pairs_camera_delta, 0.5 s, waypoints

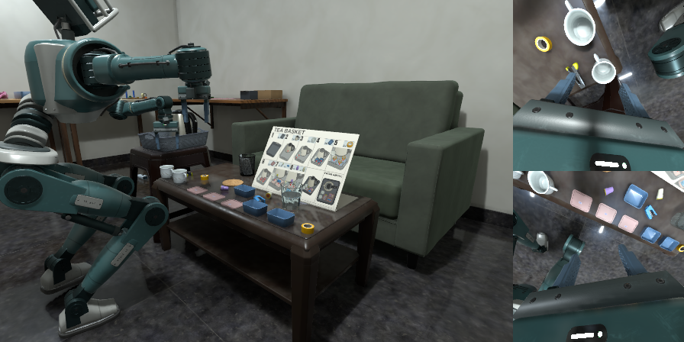R -228 -196 1085, 1 96 27, 99 3 -14, 70. L -430 -119 1395, 1 96 27, -100 3 -8, 80. Base. Camera 817, -1 -96 -26

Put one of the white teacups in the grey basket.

R: position x=+0 y=-1 z=+1 rotation rx=-1.0 ry=+0.0 rz=+0.1 | L: position x=+0 y=+0 z=+1 rotation rx=+0.0 ry=+0.0 rz=-0.1 | base forward=-4 left=-21 turn_left=-8.0
